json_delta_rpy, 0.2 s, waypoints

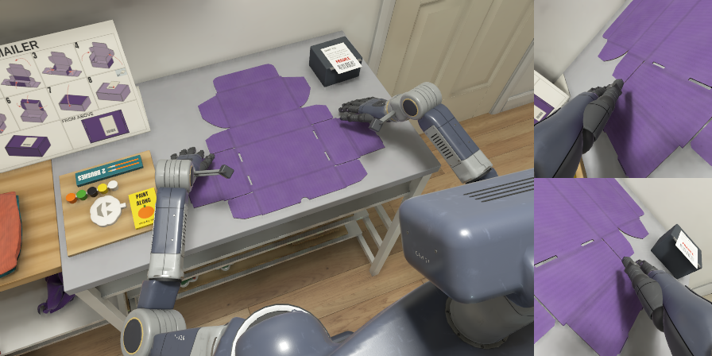R 602 -241 806, -2 -1 -100, 96 26 -3, 29, tips 56 104 75, 27 143 97, 5 153 102, -18 145 98, -40 123 85. L 601 237 807, -2 1 -100, -97 26 2, 28, tips 55 -104 75, 26 -140 101, 4 -153 102, -18 -145 98, -40 -123 85. Base. Camera -16 254 1715, 53 -17 -83, -34 -94 -2

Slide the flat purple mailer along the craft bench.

{"right": {"position": {"x": -0.6, "y": 0.0, "z": -12.2}, "thumb": {"thumb_x": -0.6, "thumb_y": -0.3, "thumb_z": 0.2}, "index": {"index_x": 0.1, "index_y": -0.1, "index_z": 0.5}, "middle": {"middle_x": 0.2, "middle_y": -0.3, "middle_z": 0.3}, "ring": {"ring_x": 0.1, "ring_y": -0.2, "ring_z": 0.5}, "little": {"little_x": 0.1, "little_y": 0.4, "little_z": 0.7}}, "left": {"position": {"x": -0.6, "y": 0.0, "z": -11.7}, "thumb": {"thumb_x": 0.1, "thumb_y": 0.1, "thumb_z": 0.0}, "index": {"index_x": 0.8, "index_y": -2.8, "index_z": -3.8}, "middle": {"middle_x": -0.1, "middle_y": 0.0, "middle_z": 0.0}, "ring": {"ring_x": 0.1, "ring_y": -0.3, "ring_z": -0.6}, "little": {"little_x": 0.1, "little_y": -0.4, "little_z": 0.7}}, "base": {"forward": -0.1, "left": 0.1, "turn_left": 0.0}}
